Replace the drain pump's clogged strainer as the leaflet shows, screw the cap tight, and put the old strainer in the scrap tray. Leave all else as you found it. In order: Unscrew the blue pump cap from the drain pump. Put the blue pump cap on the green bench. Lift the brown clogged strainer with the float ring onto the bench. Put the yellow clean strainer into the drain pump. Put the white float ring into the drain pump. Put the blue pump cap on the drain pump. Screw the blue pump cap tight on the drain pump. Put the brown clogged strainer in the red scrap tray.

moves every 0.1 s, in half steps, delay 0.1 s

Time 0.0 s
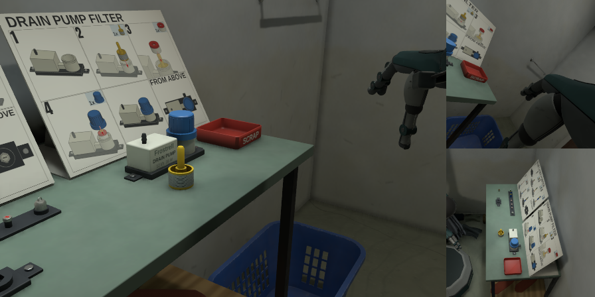C520 R565545410488588546487453587096t515488623i521606624m504606625e567448423

hold
B505500500
B518500500
B532500500
B539500501
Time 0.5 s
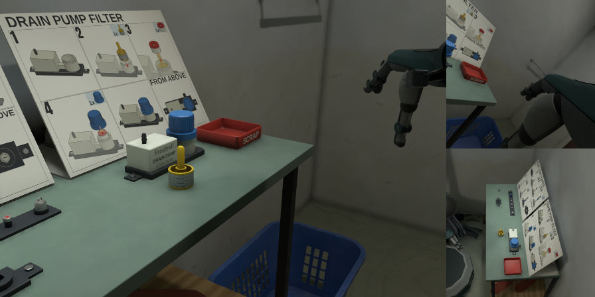C520 R561544415488588546487453587096t515488623i521606624m504606625e562448428

B533500501
B517500500
hold
hold
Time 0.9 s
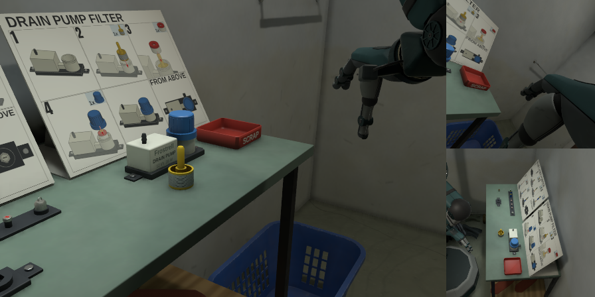C520 R554545422488588546487453587096t515488623i521606624m504606625e556448435

hold
hold
hold
hold
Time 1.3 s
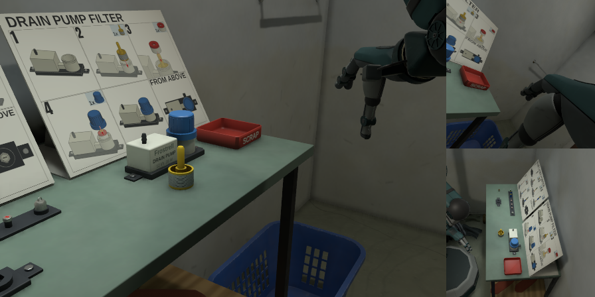C520 R554545422488588546487453587096t515488623i521606624m504606625e556448434

R488498505493502510500
R471498516482504519500t500506501i500497501m500498500
R457496527474506527500t500501500i500499500m500499500
R447496531466508531500t500509502i500494502m500495500
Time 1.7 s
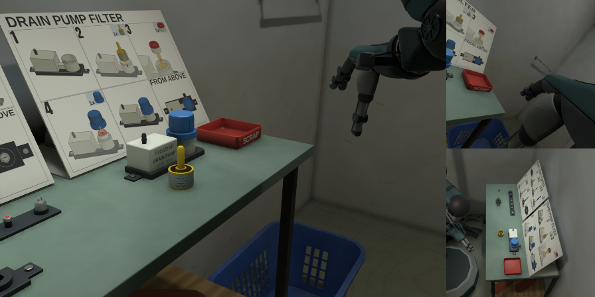C520 R549545424478591536494462592096t515492624i521603625m504605625e552441435

R439494532461512534500t500498500i500501500m500499500
R437494532459516533500i500501500
R438496533461518531500
R439496532461520528500
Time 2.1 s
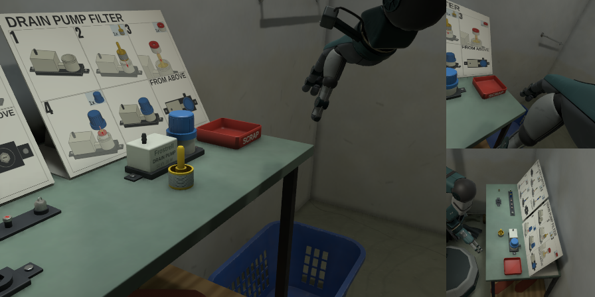C520 R536544430459590514511489599096t515490624i521604625m504604625e543423432

R438496530460522524500
R438496530460526521500
R440498529460528518500
R440498529460530516500
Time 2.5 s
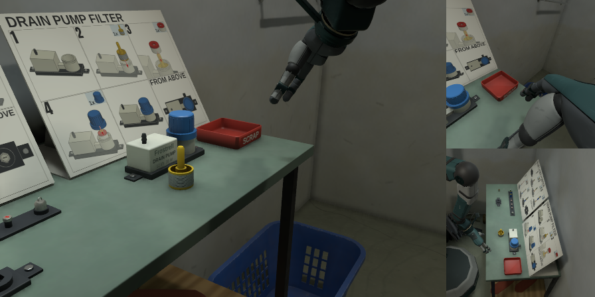C520 R522543435446584498528520594096t515490624i521604625m504604625e536409427

R440496529461530511500
R438496528463532510500
R440496526463534507500
R441496525463536504500
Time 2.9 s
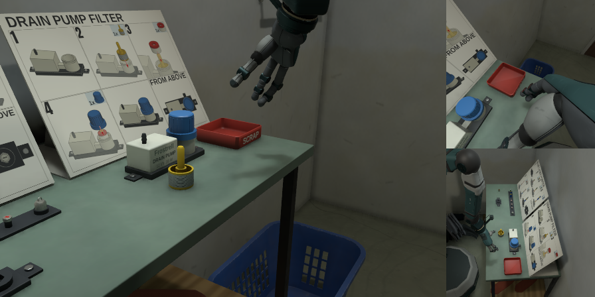C520 R509543440438578489545547576096t515490624i521604625m504604625e531402422

R440494526466536502500
R441494525466538499500
R438492525469540496500
R438492525469540493500
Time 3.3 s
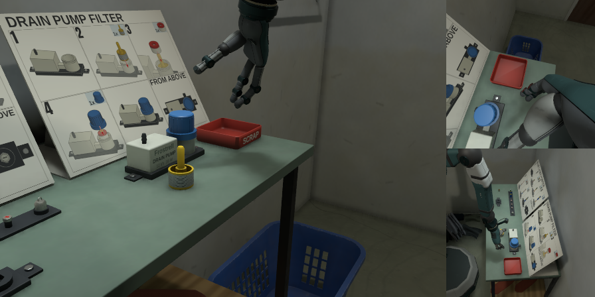C520 R496541446435575489563562548096t515490624i521604625m504604625e526399417

R440494523472540491500
R441498522473542489500
R447514517479544489500
R459532511483544491500
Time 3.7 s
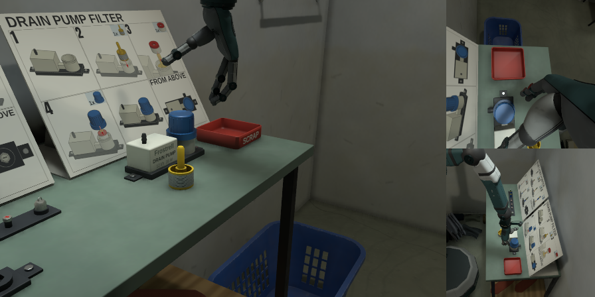C520 R484541450438578495577562514096t515490624i521604625m504604625e520404415

R476544506490536493500
R490546501496526498500
R499530499500514500500
R501512499
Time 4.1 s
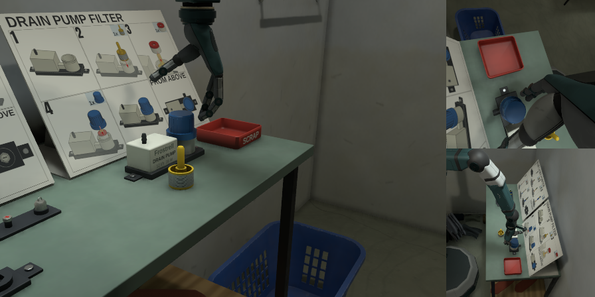C520 R481550451440580503580560496096t515490624i521604625m504604625e517413415

hold
R500500500500500500500
R501502499t500508501i500495501m500494500
R504512499t500514501i500488501m500488500
R509526497t500513500i500488500m500488500
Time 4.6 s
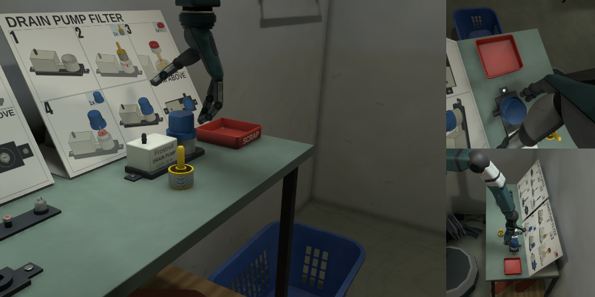C520 R481551451440580504580560495085t515497625i521597626m504598625e517414415

R510536496500502500500t500503500i500494500m500500499
R510540496t500507500i500497500m500497500
R506540497t500502500i500498500m500496500
R500534500t500511500i500496500m500495500
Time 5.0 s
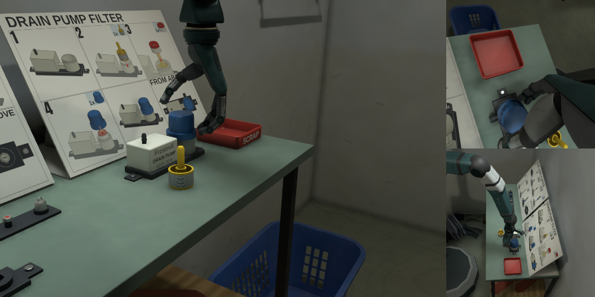C520 R483559450440580504580560495070t515506625i521590626m504592625e517420417

R500520500t501522498i500487500m500493500
Rt500503500i500499500m500498500
Rt500494499i500501499
Ri500502499m500501500
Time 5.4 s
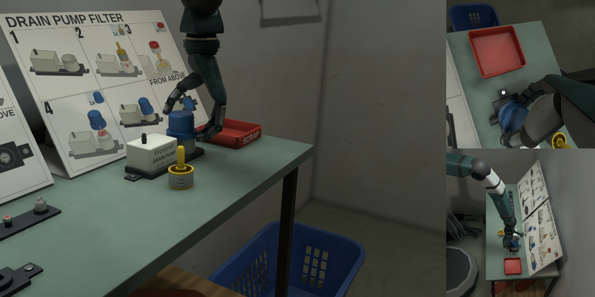C520 R483561450440580504580560495065t515508624i521588626m504588625e516423417

Rt500499500i500502500m500495500
hold
Rm500499500
Rt500508500i500494500m500499500
R500500500500496500500
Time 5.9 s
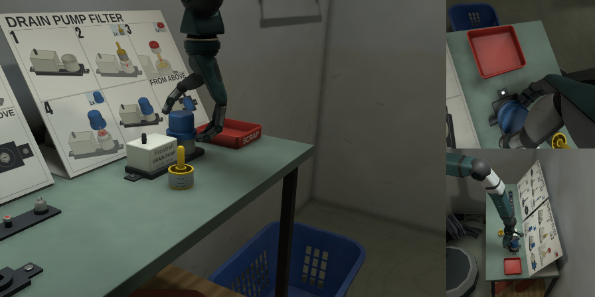C520 R483561450440580504580560495065t515507624i521588626m504587625e516423417

R500500503500480500500i500495500m500498500
R500500506500458500500t500508500i500495500m500496500
R498500510500434500500t499509500i500494500
R495500513500416500500t497511500i500493500m501495500
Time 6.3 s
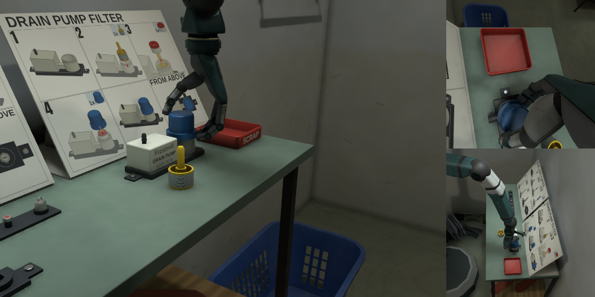C520 R483561451441580488578560516062t518509625i521585625m504586625e518423418

R493502510500406500500t496512499m501495499
R490502507501402501500t494513499i500493500m501495499
R489502505501400501500t494514498m501494499
R487504504500398500500t492514498i500492499
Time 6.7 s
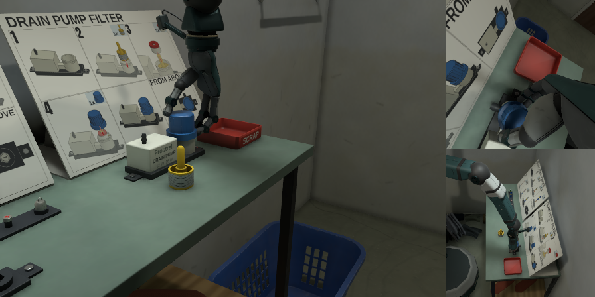C520 R482561452462580453550560562058t520511625i521584626m504584625e519427419

R487504501500396500500t491515498
R489504497500396500500
R489504494501394501500t490516498i500492500m501494499
R492504491500392500500t491518497i500492500m500493499
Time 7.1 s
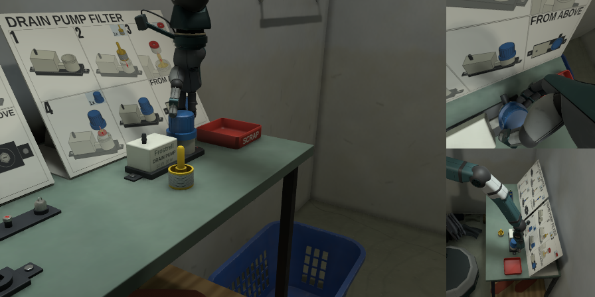C520 R479560452503580440496560580056t519512624i521582625m505584625e518432418

R493504490500392500500
R495504488500392500500t492520497i500491499m500492499
R499504490500392500500
R499504490500390500500t492522496i499490499m500491499
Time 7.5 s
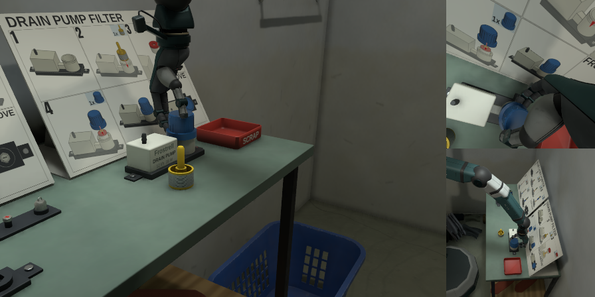C520 R479560450544580460441560554056t518512624i522581625m505584625e515435415

R502504490500392500500
R505504490499394499500t492524496i499489499
R504504493499412499500t492525496i499488499m499490499
R503504497500434500500t492526495i499487499
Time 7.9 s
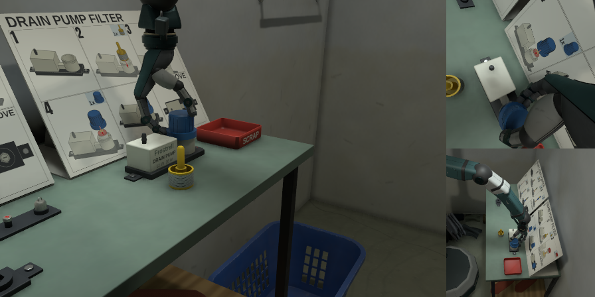C520 R479560449560580499420560502056t518512624i522581625m505584625e512434412

R503504503500462500500
Rt492528494i499486498m500489498
hold
R503506509t492530494i500484498m500488498
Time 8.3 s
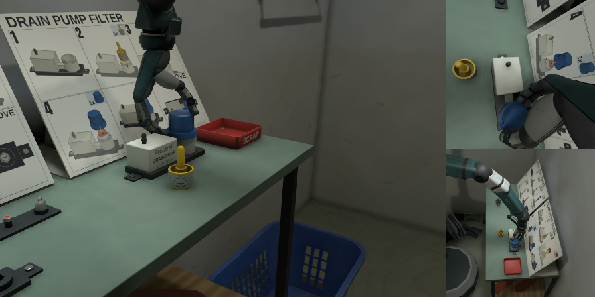C520 R479560448559580509421560489055t518512624i522581625m505584625e511433412

Rt496523496i500488498m500491498
Rt498508500i500496500m500497500
R503506509499502499500t500499500i500501500m500501500
Rt499497500i499504500m499503500
R503506506500506500500t498495500i499505500m500505500
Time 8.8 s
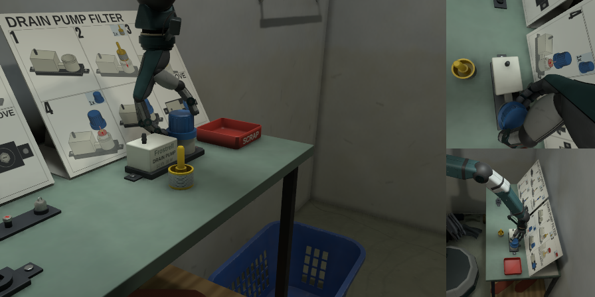C520 R479560449560580508421560490060t520509625i523583625m505586625e511433412

R501504507500524500500t496492500i499508500m499509500
R501502507500546500500t496493499i499507500m499507500
R501500510500572500500t497497500i499505500m499500500
R501500513500594500500i499500500
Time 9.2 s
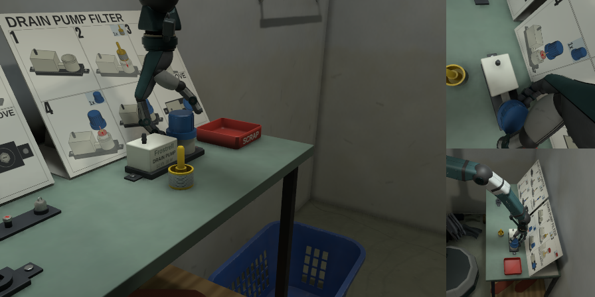C520 R480561450559580490421560514076t516502624i521592625m504593625e513435413

R505500514500604500500t500501500
R508500514500608500500t500501500i500498500
R508500512500608500500
R511500509500608500500
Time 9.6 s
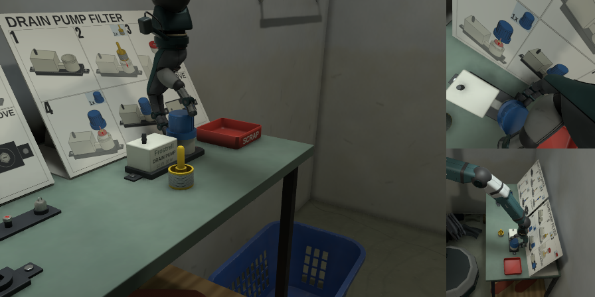C520 R480561451536580451453560564072t515503624i521590625m504590625e516435417

R514500506500606500500
R514500506501606501500
R513500502501606501500
R514500498500604500500
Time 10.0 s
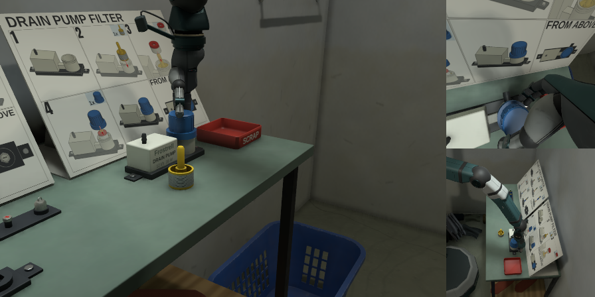C520 R481561452492580441510560579072t515503624i521590625m504590625e519430419

R513500496500602500500
R513500493500600500500
R512500492500598500500
R510500490500598500500
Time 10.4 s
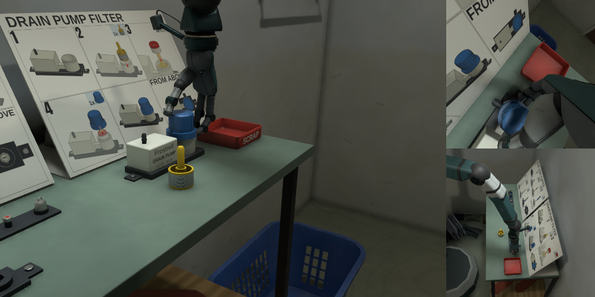C520 R482561451454580461560560553072t515503624i521590625m504590625e519425419

R507500490500596500500
R506500489500592500500
R503500489499578499500
R500500492500558500500
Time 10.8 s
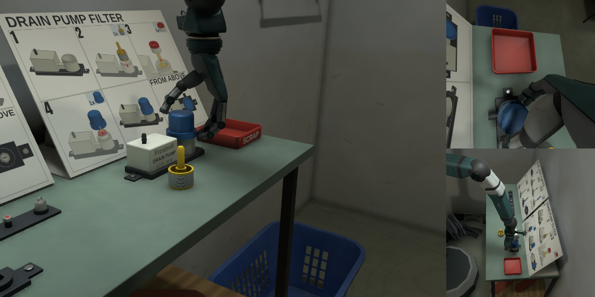C520 R483561451440580496580560506072t515503624i521590625m504590625e517422417

R500500497500532500500
hold
R500500500
hold
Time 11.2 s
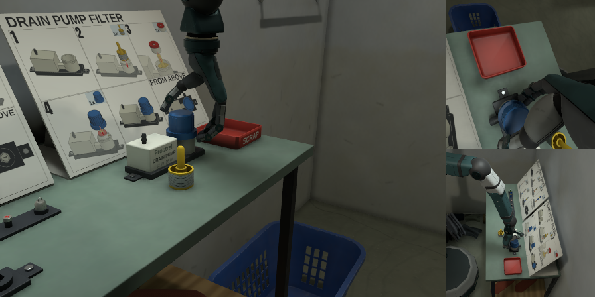C520 R483561450440580504580560495072t515503624i521590625m504590625e516422417

Rt500505500i500495500m500495500
hold
Ri500495500m500495500
Rt500504500i500501500m500501500
Rt500505500i500497500m500498500
Rt500506500i500495500
R500500500500498500500t500507500i500494500m500496500
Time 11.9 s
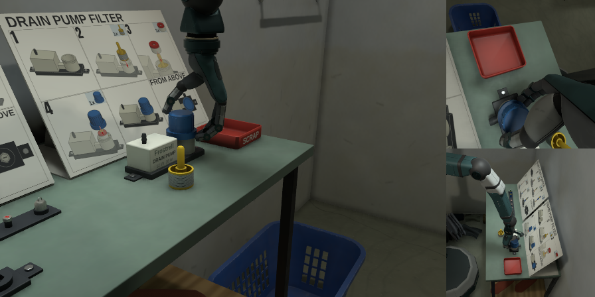C520 R483561450440580504580560495064t515508624i521587625m504587625e516422417

R500500503500480500500i500494500
R498500507500458500500t500507500m500496500
R498500510500434500500i500494500
R495500513500416500500
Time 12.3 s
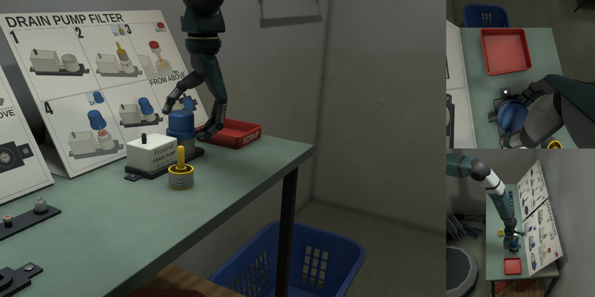C520 R483561451441580487578560516063t516508625i521586625m504586626e518423418

R492500512500406500500t500508500i500494500
R490500510500402500500t500510499i500493500m500496499
R488500508501402501500
R487500507501400501500
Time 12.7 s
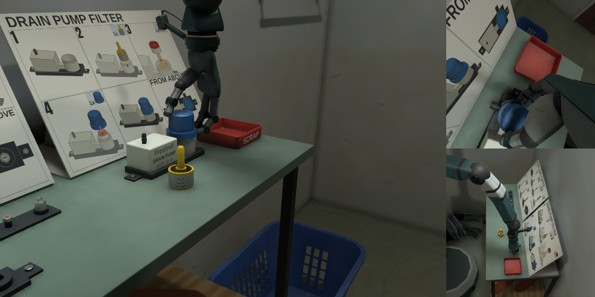C520 R482561452462580453550560562062t516509624i521586625m504586625e519426419

R487500504500398500500
R486500502500396500500t500511500i500492500
R485500498500396500500
R485500495500396500500
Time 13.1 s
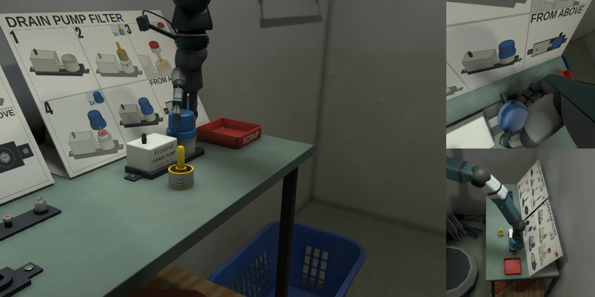C520 R480561452504580440495560580062t516509624i521585625m504585625e518431418

R488500492500394500500t500513500i499492500m501495500
R488500490500392500500t500514499i499490500
R491500487500392500500t500515499m501494500
R492502486500392500500t500516498i500489499m500494499
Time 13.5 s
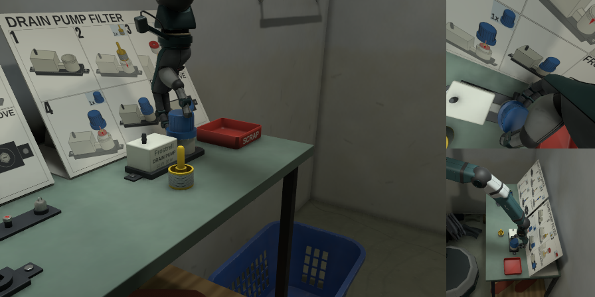C520 R479560451544580459441560554061t515509625i521585626m504585625e515435416

R496502484500392500500
R499500484500396500500t501518498i500488499m500494499
R502500487499412499500t501520498
R502500490499434499500
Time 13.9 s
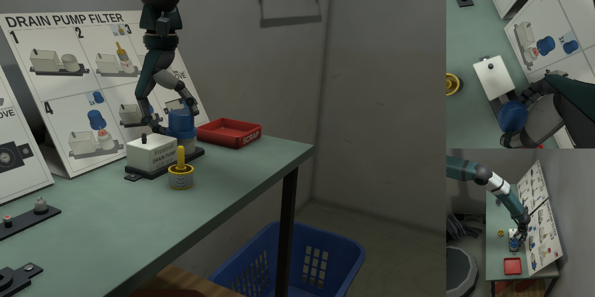C520 R479560449560580499420560502061t515509624i521584625m504584625e512434413

R502500496500462500500t501522498i499487499m501493499
hold
Rt501524497i499485499m501492499
hold
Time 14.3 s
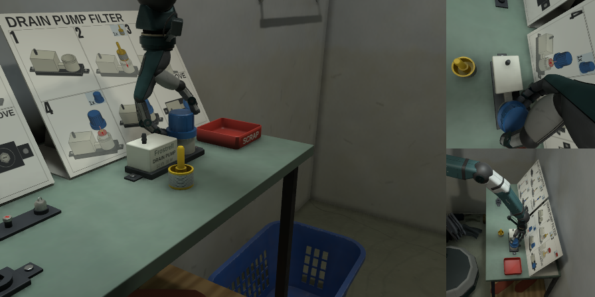C520 R479560449559580509421560489060t515509624i521584625m504584625e511433412

Rt501519498i500488499m500494499
R500502500499502499500t500506500i500496500m500498500
R501502501499504499500t500499500i500501500m500501500
Rt500497500i500503500m500503500
R501500501500506500500t500496500i500505500m500505500
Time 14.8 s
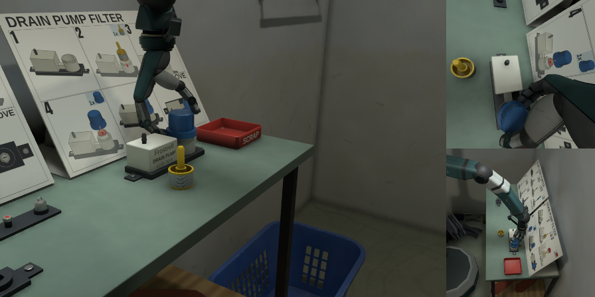C520 R479560449560580508421560490064t515507624i521586625m504586625e511433412

R500500503500522500500t500495500i500505500m500506500
R500500506500544500500t500497500m500504500
R501500510500572500500t500499500i500501500m500501500
R502500514500594500500
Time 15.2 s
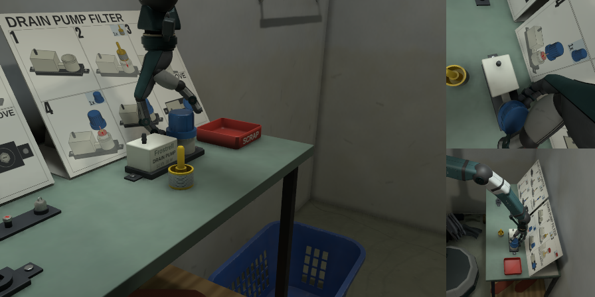C520 R479561450559580490421560514073t515503624i521591625m504591625e513434413

R504500516500606500500i500499500
R507500513500608500500
R510500510500608500500
R512500510500608500500
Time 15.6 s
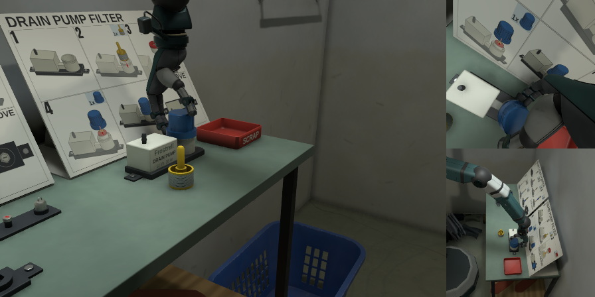C520 R480561451536580451453561564073t515503624i521590625m504591625e516434417

R512500508501606501500
R513500505501606501500
R514500500500604500500
R516500499500604500500
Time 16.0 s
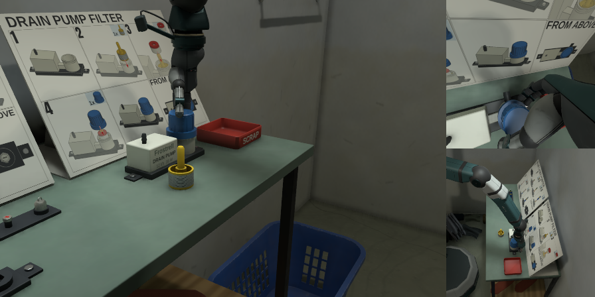C520 R481561451492580440510560579073t515503624i521590625m504591625e518430419

R514500498500602500500
R512500495500600500500
R512500492500598500500
R509500489500598500500
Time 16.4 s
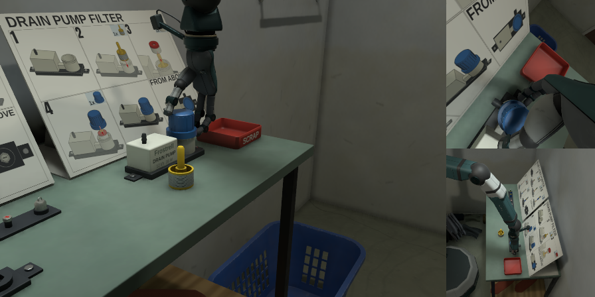C520 R482561451455580460560560553073t515503624i521590625m504591625e519425419

R506500489500598500500
R506500489500592500500
R505500490500576500500
R502500493500558500500
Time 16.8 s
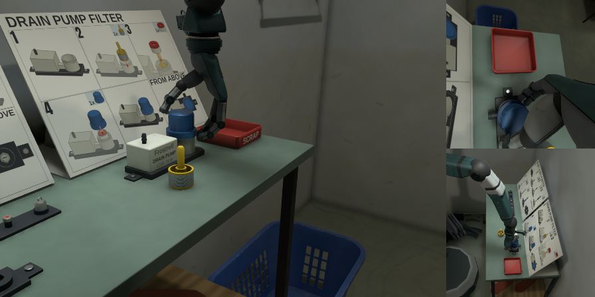C520 R483561450440580496579561507073t515503624i521590625m504591625e517422417

R502500496499532499500
R500500497499512499500
R500500500
hold
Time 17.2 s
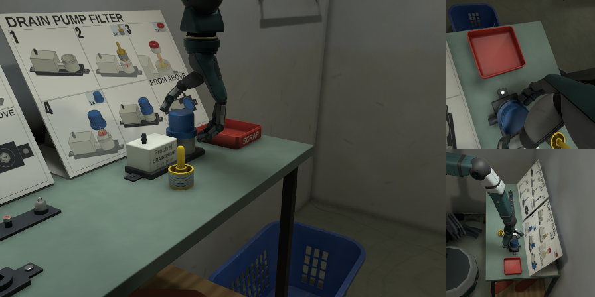C520 R483561450440580504580560494073t515503624i521590625m504591625e516422417

Rt500505500i500495500m500495500
hold
Ri500495500m500495500
Rt499500500i500499500m500495500
Rt500505500i500496500m500498500
Rt501518499i499489499m500495499
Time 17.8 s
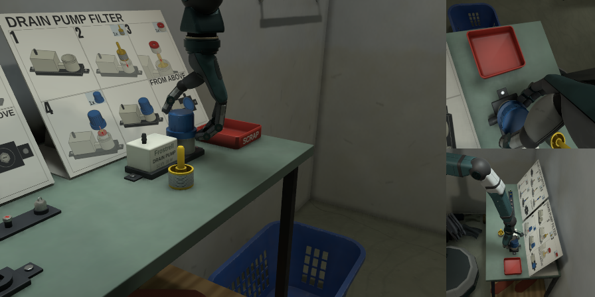C520 R483561450440580504580560495064t515507624i521585625m504586625e516422417

R499500501500496500500t501515499i500491499m500496499
R498500504500480500500t501516499i500490500m500494499
R498500507500458500500t501517499i500489500
R497500508501434501500t500518498i499488499m500493499
R494500511501416501500t500519498i499487499
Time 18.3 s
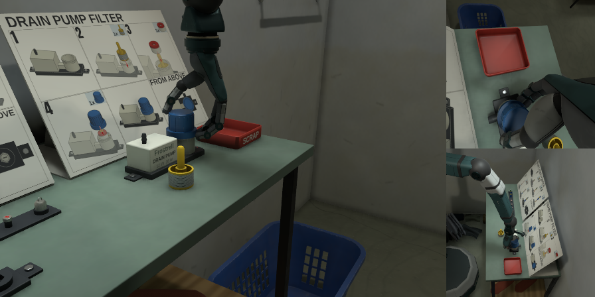C520 R483560451441580491579560511061t516509625i521584625m504585625e518423418

R492500512500406500500
R491500511500402500500t500521498i500485499m501492499
R488500508500402500500
R487500507501400501500t501523497i500484499m501491499
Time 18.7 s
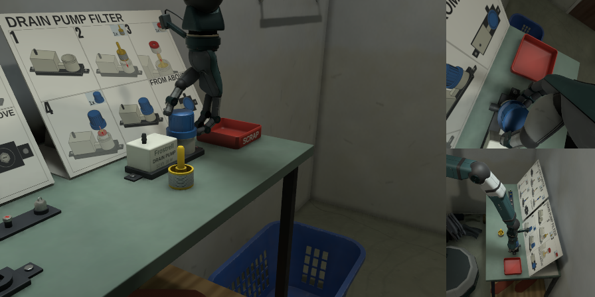C520 R482560452459580456555560558060t515509625i521584625m504585625e519426419

R486500505501398501500
R484500501500398500500t501525496i499483498
R485500498500396500500
R486500497500394500500t501527496i499482498m500490499
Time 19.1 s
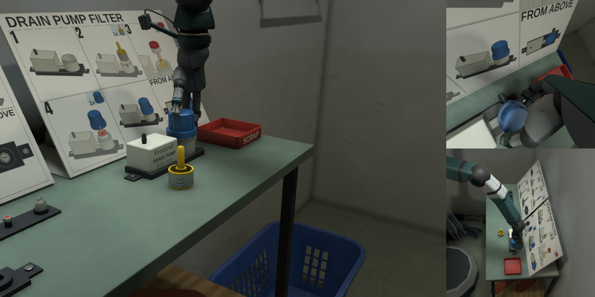C520 R481560452498580440503560580060t515509624i521584625m504584625e518431418

R486500494500394500500
R488500490500394500500t502529495i500481497
R489500488500392500500t502531495
R492500486499390499500
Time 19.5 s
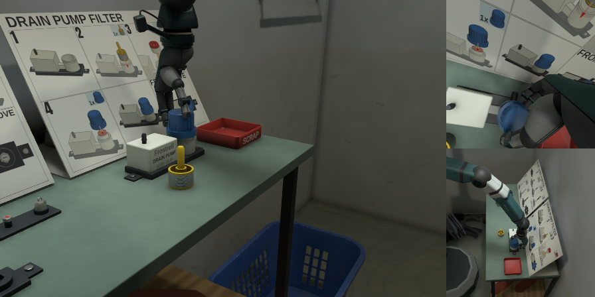C520 R479560451540580456446560560059t515509624i521583625m504584625e515434416

R495500486499392499500t502533494i499480497m501489498
R498500486499396499500
R500500489499412499500
R503500492499434499500
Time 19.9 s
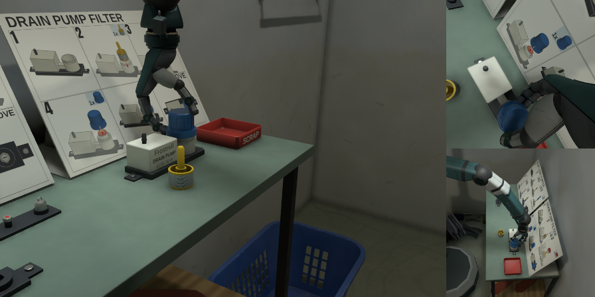C520 R479560450560580496420560507059t515509625i521582625m504583625e512433413

R502500496499464499500
hold
hold
R501502501t500525497i499485499m500492499
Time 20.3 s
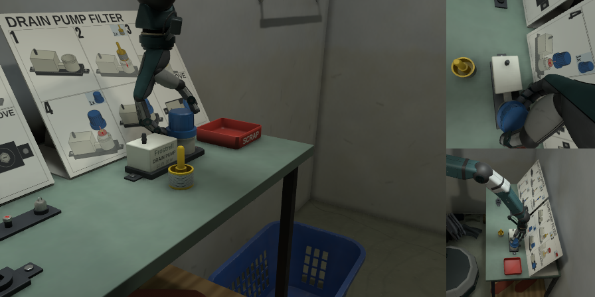C520 R479560449559580509421560489059t516509625i521582625m504583625e511433412

R501502501500502500500t500509500i500495500m500497500
R501500501500504500500t500499500i500501500m500501500
R501500501499508499500t500497500i500503500m500503500
R501502504499524499500t500496500i500505500m500505500
R501502507500544500500t500494500i499507500m500507500
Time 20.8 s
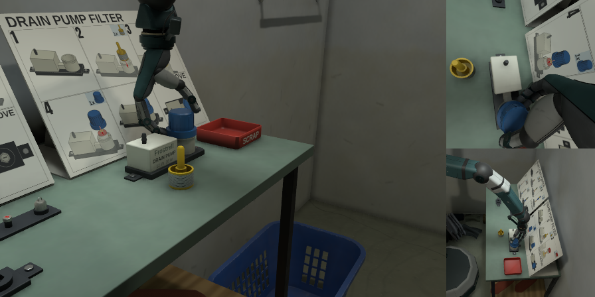C520 R479560449560580506420560492065t516506625i522586625m504586625e512433412

R501500510500570500500t500496500
R501498513500594500500t500499500i500502500m500501500
R504500516500606500500
R508500514500608500500i500499500
